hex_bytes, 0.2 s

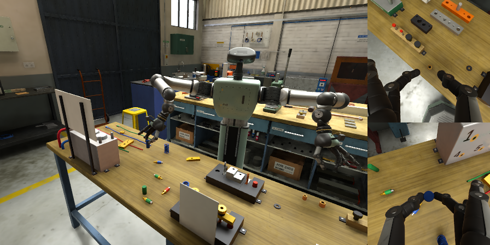R -204 507 1032, -49 81 -33, -60 -5 80, 16, tips 0 -18 144, 23 89 140, 0 16 146, -23 83 144. L 660 464 722, -1 82 -57, -100 0 1, 35, tips 0 27 145, 23 -102 129, 0 -26 146, -23 -102 129. Base. Camera 655, 1 35 94, 100 -2 0

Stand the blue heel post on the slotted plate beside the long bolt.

75C6246C38DE81A6C8FD98008008008008008008008008008008008008017FC805800800800B77800800800800800800800800800800800800800800800
